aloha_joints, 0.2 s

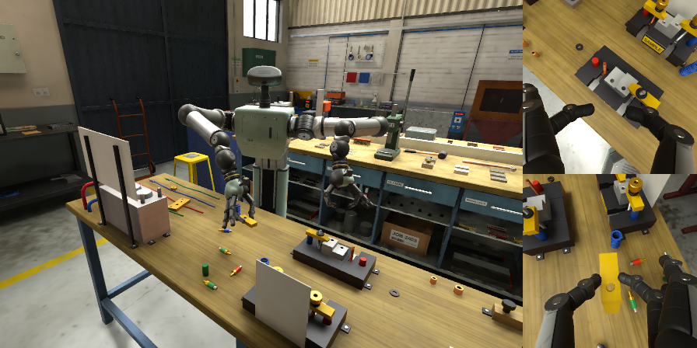R joints 105 7 -113 75 -37 9 -163, 683 134 159, 34 50 -80, 86 -51 5, 22, tips 0 -21 144, 23 77 145, 0 19 146, -23 86 142. L joints 135 81 -127 120 -73 -18 -128, 542 464 190, 54 17 -83, 30 -95 0, 40, tips 0 30 129, 23 -101 131, 0 -28 130, -23 -103 129. Torso joints 717. Base. Camera 1494 443 655, -89 -28 -35, -31 95 2
[2.353, 1.407, -2.216, 2.087, -1.268, -0.321, -2.231, 0.32, 0.000, 0.030, 0.129, 0.023, -0.101, 0.131, 0.000, -0.028, 0.130, -0.023, -0.103, 0.129, 1.838, 0.115, -1.976, 1.309, -0.638, 0.150, -2.838, 0.17, 0.000, -0.021, 0.144, 0.023, 0.077, 0.145, 0.000, 0.019, 0.146, -0.023, 0.086, 0.142, 0.717, 0.000, 0.000, 0.000]

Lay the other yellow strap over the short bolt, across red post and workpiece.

[2.354, 1.412, -2.216, 2.086, -1.267, -0.320, -2.237, 0.32, 0.000, 0.030, 0.129, 0.023, -0.103, 0.128, 0.000, -0.027, 0.131, -0.023, -0.103, 0.129, 1.840, 0.112, -1.975, 1.309, -0.640, 0.149, -2.836, 0.05, 0.000, -0.002, 0.136, 0.023, 0.078, 0.145, 0.000, -0.009, 0.133, -0.023, 0.089, 0.140, 0.717, 0.004, 0.053, 0.037]
